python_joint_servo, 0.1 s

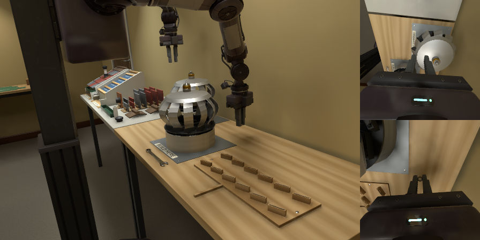R joints 84 8 -124 60 -55 11 -133, 558 -88 843, 1 0 -100, 98 18 1, 12. L joints 130 53 -138 96 -74 21 36, 496 358 1088, -1 0 -100, 100 0 -1, 22. Torso joints 824. Base. Camera -114 -897 1183, 42 86 -29, 88 -46 -8
right.servo_j([1.461, 0.144, -2.171, 1.041, -0.965, 0.186, -2.329])
right.gripper.move(0.012)
left.servo_j([2.273, 0.930, -2.407, 1.674, -1.289, 0.373, 0.621])
left.gripper.move(0.022)
torso.move(0.824)
base.move(0.000, 0.000, 0.000)

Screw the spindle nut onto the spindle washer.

right.servo_j([1.583, 0.218, -2.103, 1.264, -1.061, 0.158, -2.236])
right.gripper.move(0.000)
left.servo_j([2.273, 0.931, -2.407, 1.673, -1.288, 0.373, 0.620])
